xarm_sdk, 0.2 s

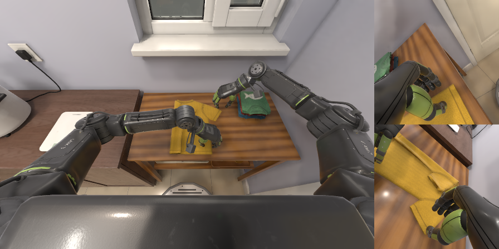R 537 -186 81, 0 0 -100, 3 100 0, 31, tips 15 24 124, 21 70 125, 4 70 126, -12 71 122, -28 73 110. L 328 -99 49, 0 0 -100, 2 100 0, 31, tips 15 -24 124, 21 -70 125, 4 -70 125, -12 -71 122, -28 -73 110. Base. Head 0 57. Camera 93 -2 595, 54 0 -84, 0 -100 0
right.set_servo_cartesian([536.6, -185.5, 80.9, -179.8, 0.1, 178.4])
right.set_gripper_position(275)
right.move_thumb(14.9, 23.8, 124.5)
right.move_index(21.1, 69.8, 125.0)
right.move_middle(4.2, 70.0, 125.6)
right.move_ring(-12.3, 70.6, 121.9)
right.move_little(-27.7, 72.8, 109.6)
left.set_servo_cartesian([328.5, -98.9, 49.3, 179.7, 0.3, 178.9])
left.set_gripper_position(273)
left.move_thumb(15.0, -24.0, 124.3)
left.move_index(21.0, -69.6, 125.4)
left.move_middle(4.0, -70.1, 125.0)
left.move_ring(-12.3, -70.6, 121.7)
left.move_little(-28.0, -72.7, 109.6)
base.move(0.0, 0.0, 0.0)
head.move(0.0, 57.4)

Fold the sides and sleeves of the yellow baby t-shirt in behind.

right.set_servo_cartesian([536.8, -185.4, 80.8, -179.8, 0.1, 178.4])
right.set_gripper_position(279)
right.move_thumb(15.2, 23.8, 124.4)
right.move_index(21.1, 69.9, 124.9)
right.move_middle(4.2, 70.2, 125.7)
right.move_ring(-12.3, 71.2, 121.9)
right.move_little(-27.6, 73.0, 109.6)
left.set_servo_cartesian([320.7, -100.3, 44.9, 179.7, 0.1, 178.9])
left.set_gripper_position(279)
left.move_thumb(15.1, -23.7, 124.3)
left.move_index(21.0, -69.9, 125.8)
left.move_middle(4.0, -70.2, 125.1)
left.move_ring(-12.4, -71.3, 121.8)
left.move_little(-27.9, -73.3, 109.6)
